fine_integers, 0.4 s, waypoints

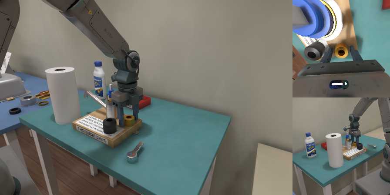R 501 -51 48, 1 1 -100, 100 -7 1, 57. Camera 100 -495 385, 69 61 -38, 67 -75 1
50100,-5144,4815,-22979,-21421,-130,5745

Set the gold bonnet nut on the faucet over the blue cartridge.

50129,-5221,4814,-22998,-21425,-143,1745
